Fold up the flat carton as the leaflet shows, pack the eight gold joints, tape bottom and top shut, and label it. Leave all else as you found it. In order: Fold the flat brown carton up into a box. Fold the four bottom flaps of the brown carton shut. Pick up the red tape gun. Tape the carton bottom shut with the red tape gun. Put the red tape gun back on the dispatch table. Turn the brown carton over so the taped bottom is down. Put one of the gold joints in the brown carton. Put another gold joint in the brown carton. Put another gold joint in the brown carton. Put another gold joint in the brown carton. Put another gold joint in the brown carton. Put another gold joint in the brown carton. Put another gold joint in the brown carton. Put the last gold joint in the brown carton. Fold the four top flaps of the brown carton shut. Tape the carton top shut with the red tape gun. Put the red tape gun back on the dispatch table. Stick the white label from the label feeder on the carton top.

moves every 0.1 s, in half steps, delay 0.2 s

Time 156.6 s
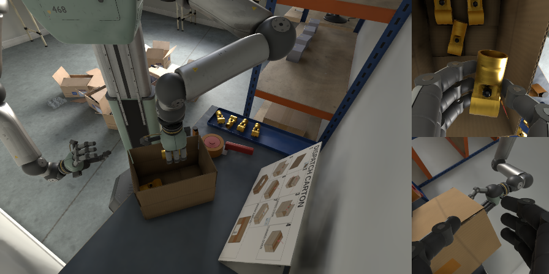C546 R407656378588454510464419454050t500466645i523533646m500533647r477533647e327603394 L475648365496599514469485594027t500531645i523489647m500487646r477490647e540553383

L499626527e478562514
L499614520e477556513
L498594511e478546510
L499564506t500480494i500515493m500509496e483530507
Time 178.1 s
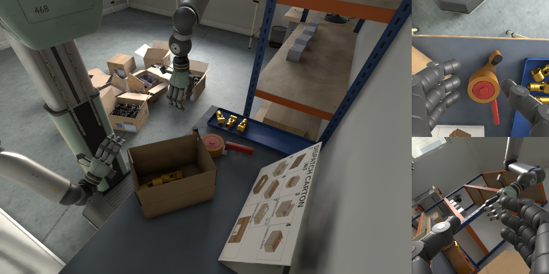C546 R420656391548454575513419443050t500466645i523533646m500533647r477533647e357603339 L481633430500600500552500585050t500535645i523467647m500467647r477467647e505532492

R498524501e503526501 L498524501e501526497
R500538500e504540502 L498540501e499540498
R500544500e505544504 L500544500e500544500
R498544501e505544504 L498544501e500544500
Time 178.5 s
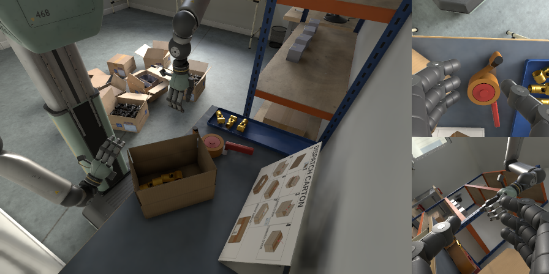C546 R419661391548455575513419443050t500466645i523533646m500533647r477533647e358608339 L481638430500600500552500585050t500535645i523467647m500467647r477467647e505537491

R498534501e497538495 L497532499e500538500
R498518501e495524496 L496518501
R497504499
L498498501
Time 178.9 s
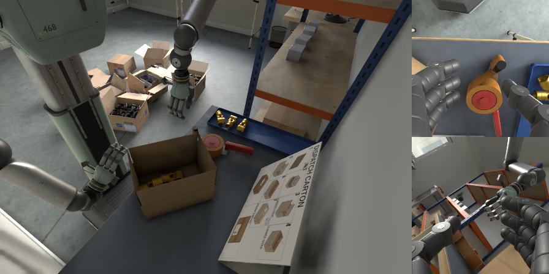C546 R420669392548454575513419443050t500466645i523533646m500533647r477533647e357616339 L480646430500600500552500585050t500535645i523467647m500467647r477467647e505545491

hold
hold
L546520515500470500500
L596540530500438500500
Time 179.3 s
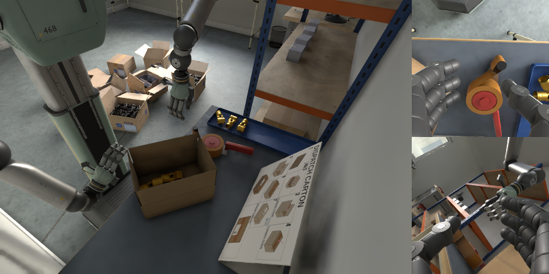C546 R420669391548454575513419443050t500466645i523533646m500533647r477533647e357616339 L482646430500600500550500587050t500535645i523467647m500467647r477467647e505545492

L615548539500426500500
L614548537499428498500
L614550537499426498500e493514522
L611548537499428498500
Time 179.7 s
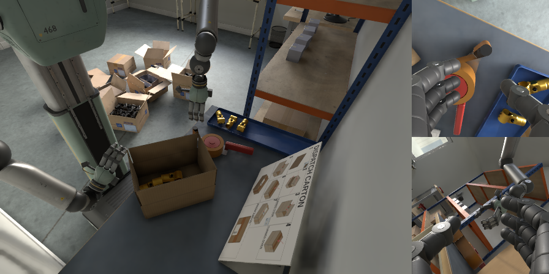C546 R420669392548455575513419443050t500466645i523533646m500533647r477533647e357616339 L507657438500600500496500600050t500535645i523467647m500467647r477467647e503549501

L610546535499428498500
L611546534500428500500
L611546534500430500500
L611546534501428497500
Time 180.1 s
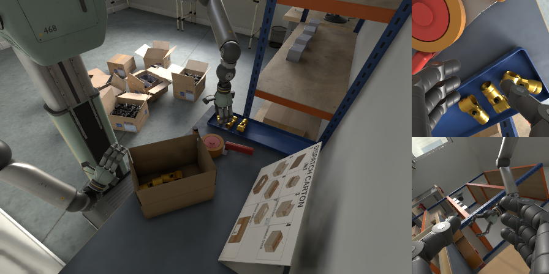C546 R420669392548455575513419443050t500466645i523533646m500533647r477533647e357616339 L529667446499600500450499587050t500535645i523467647m500467647r477467647e502554501

L600542532501434497500e504534445
L595540531501438497500e507528423
L569526521501456497500e502522434
L532506508501480497500e500512464
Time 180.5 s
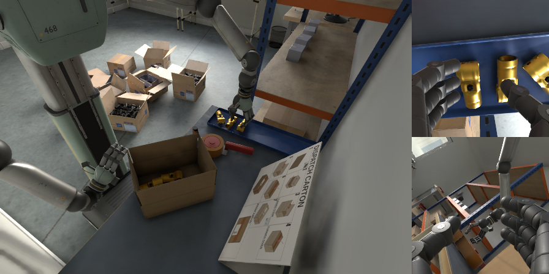C546 R420669392548455575513419443050t500466645i523533646m500533647r477533647e357616339 L554678454499600500412499547050t500535645i523467647m500467647r477467647e503561489

L507498503
L498496501
hold
hold
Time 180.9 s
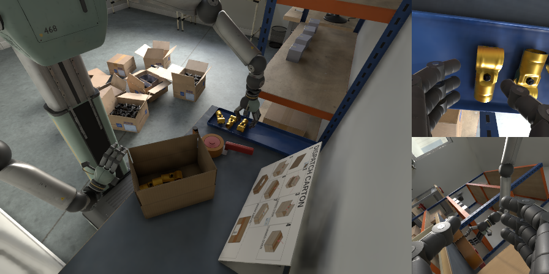C546 R419669392548455575513419443050t500466645i523533646m500533647r477533647e357616339 L556678454500600500410500543050t500535645i523467647m500467647r477467647e503562485

L494524502500504500500t500499501i500502500m500502500r500502500
L493546504500508500500t500495501i500505500m500505500r500505500
L493540504500508500500t500495500i500505500m500505500r500505500
L496520501t500494500i500505500m500505500r500506500
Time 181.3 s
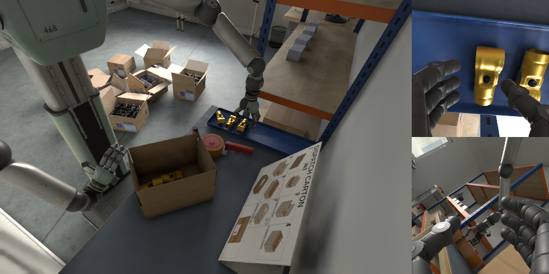C546 R420669392548455575513419443050t500466645i523533646m500533647r477533647e357616339 L556685455499600500411499546046t500533645i523470647m500470647r477469647e502566482

Lt500494500i500505500m500505500r500506500
Lt500494500i500505500m500505500r500506500
L498498501t500499500i500505500m500505500r500506500
Li500505500m500505500r500506500
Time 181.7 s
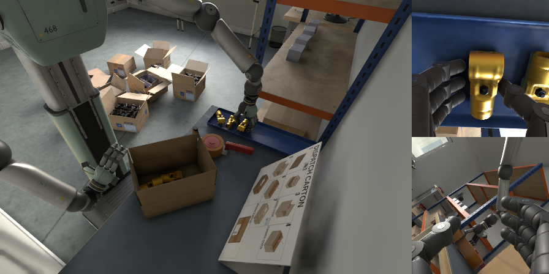C546 R420669392548455575513419443050t500466645i523533646m500533647r477533647e357616339 L555687455499600500412500547035t500527645i523475647m500475647r477475647e501568481

Lt500502500i500505500m500505500r500506500
Li500505500m500505500r500506500
Li500505500m500505500r500506500
Li500505500m500506500r500506500
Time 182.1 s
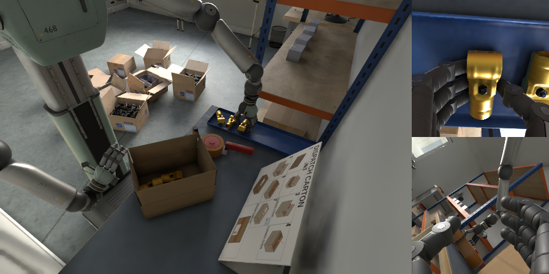C546 R420669391548455575513419443050t500466645i523533646m500533647r477533647e357616339 L556687455500600500412500547031t500528645i523481647m500480647r477482647e501568481

Li500505500m500501500r500501500
Li500506500r500499499
Li500506500
Lt500491497i500503498m500506498r500507497
